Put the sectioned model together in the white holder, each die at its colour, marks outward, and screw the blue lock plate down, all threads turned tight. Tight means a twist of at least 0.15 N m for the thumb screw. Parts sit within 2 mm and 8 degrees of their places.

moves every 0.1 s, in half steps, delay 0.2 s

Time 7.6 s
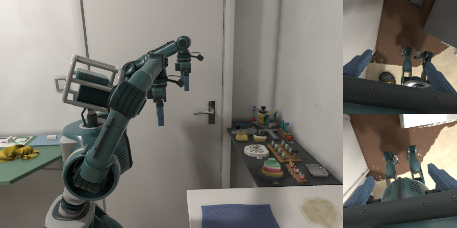C517 R490591518500600500508500400110e472552447 L517580610500600500510500400110e451560622

hold
R500496500 L500496500
R500488500e500488500 L500488500e500488500
R500476500e500472500 L500476500e499474502
R500464500e500462500 L500464500e499462502
R500454500e500458500 L500454500e501458498
R500446500e499458502 L500446500e504454493
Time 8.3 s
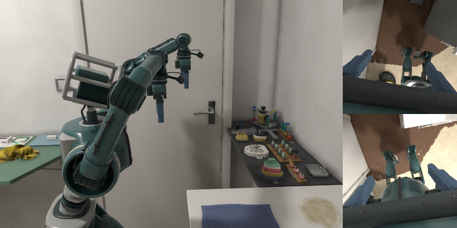C517 R490586518500600500508500400110e472549447 L517576610500600500510500400110e451557622

R500452500e499458502 L500452500e503456495
R500460500e500460500 L500460500e500460500
R500462500e500460500 L500462500e499460502
R500460500e500460500 L500460500e500460500
R500462500e500460500 L500462500e499460502
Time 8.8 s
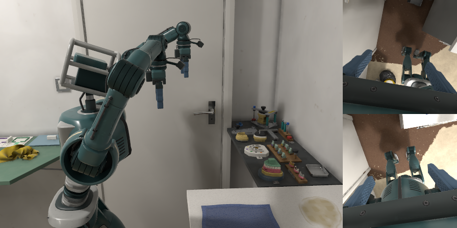C517 R490573518500600500508500400110e472537447 L517563610500600500510500400110e451545621

R500458500e500460500 L500460500e500460500
R500458500e500460500 L500458500e500460500
R500460500e500460500 L500460500e500460500
R500462500e500460500 L500462500e500460500
R500462500e500460500 L500462500e499460502
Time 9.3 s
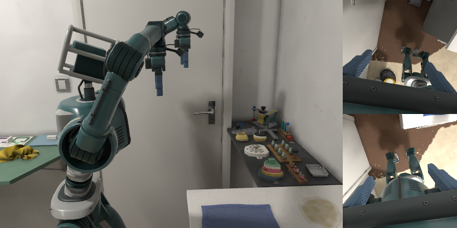C517 R490562518500600500508500400110e472526447 L517551610500600500510500400110e452534621

R500460500e500460500 L500460500e500460500
R500462500e500460500 L500462500e500460500
R500468500e501460498 L500468500e497462505
R500480500e502468496 L500480500e496470509
R500492500 L500492500
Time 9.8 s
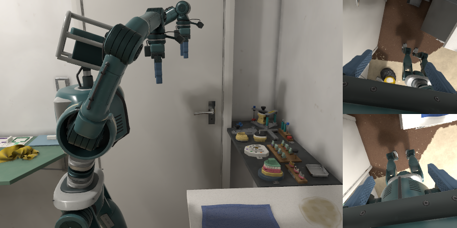C517 R490551518500600500508500400110e472515447 L517541610500600500510500400110e451522621

hold
hold
hold
L500498500
R501502498 L496500498
R510516489500504500500 L483506489501500498500
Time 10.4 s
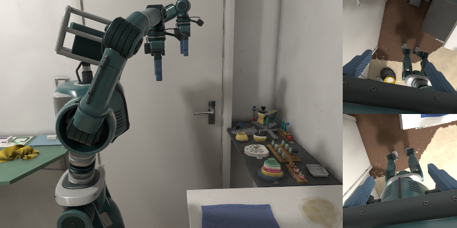C517 R490550518500600500508500400110e472511447 L517539610500600500510500400110e451519622

R523536476500508500500 L465510481501500494500
R540560459500512500500 L449514473503502490500
R552580445500516500500e517530448 L443518467504502491500
R559590435500518500500e515534443 L441520466504502493500
R559592431500520500500e516540441 L441520466502502492500
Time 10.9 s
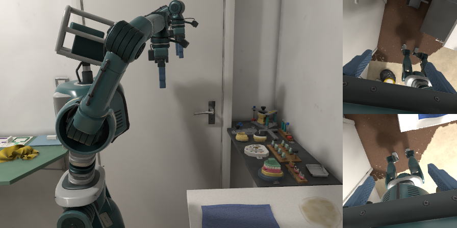C517 R495558513500600500503500400110e475514441 L510541606504600502509501400110e443519626

R557590430500520500500e515542443 L440520468503502490500
R553586428500520500500e510542447 L440518468503500490500
R547580427499520497500 L441518466502500492500
R542572427499518497500 L441520466502502492500
R536562431500516500500 L442520469502502492500
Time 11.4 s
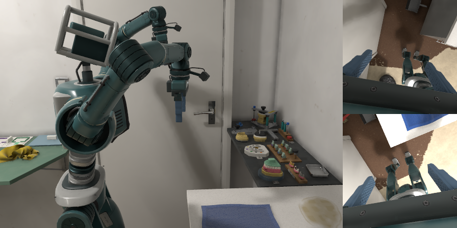C517 R510583494499600501484500401110e479525426 L493547597514599505508504400110e429523633

R529556432500516500500 L440518468502502492500
R526554424498516499500e490552448 L440518468502502492500
R524554416500518500500e485568439 L441520466502502492500
R518554409500520500500e477574438 L441520466503502490500
R513550406498520499500e467570441 L443518467504502493500
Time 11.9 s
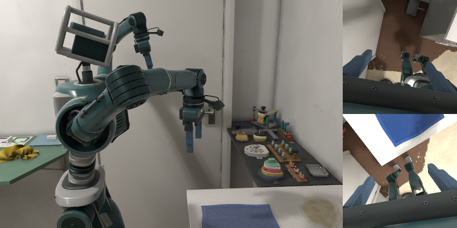C517 R520601474500600500468500405110e478538412 L477552588523597507507505400110e418527637

R505546404498518499500e458570446 L449516473503502495500
R498542403498518499500e450566451 L461514479501500494500
R490540397500522500500e439570452 L479508488
R483538394500522500500
R474536394498522499500
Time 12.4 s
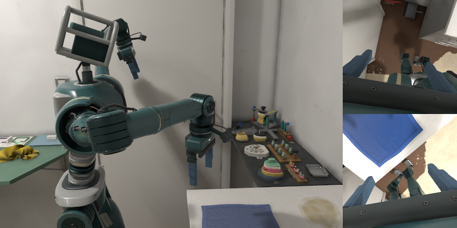C517 R522614447500600500451500413110e468558396 L462557580531595509506507400110e410529637

R468530397498522499500
R461524403498520499500
R455520406498520499500
R451516418500520500500
R447514427499518502500
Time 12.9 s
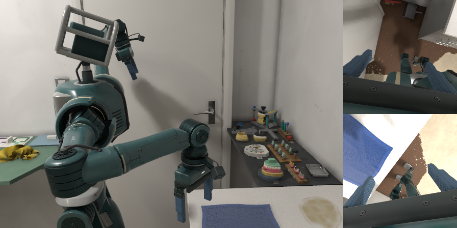C517 R514624419500600500434501425110e446576387 L462558579531595508506507400110e410529637

R438512427499518502500
R428510424500520500500e419536511
R416510421500522500500e404510515
R408508419497524501500e404490519
R408506424497524501500e404474524
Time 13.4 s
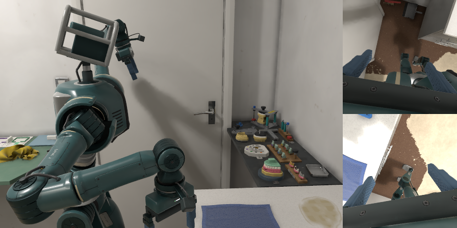C517 R497628397500600501421501438110e425590388 L462558579531595508506507400110e410529637

R416504434500520500500e419470525
R434502452500516500500e440476522
R457502470499510502500e466482515
R479502483499504502500e483488507
Re495496502 L500500500
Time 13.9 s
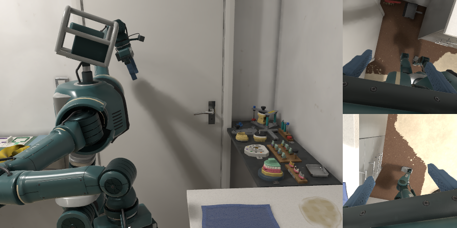C517 R474629378501600500410501455110e401585394 L462558579531595509506507400110e410529637

R500500500
hold
hold
B502501504
B506503512
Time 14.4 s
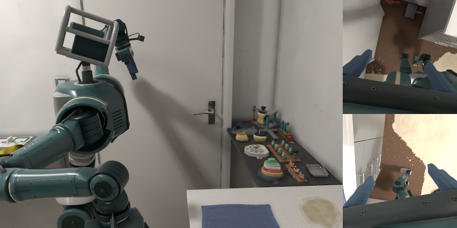C517 R471629376500600500410500457110e399583395 L462557579531595509506507400110e410529637

B510506522
B514509530
B518511538
B522513545
B525515552
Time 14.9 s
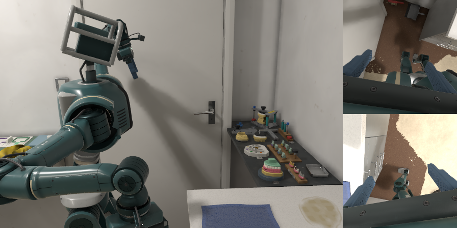C517 R484629383500600500412500452110e411583397 L461557585530595510512507401110e406529639

B528517558
B530519564
B532521570
B534522573
B535523577
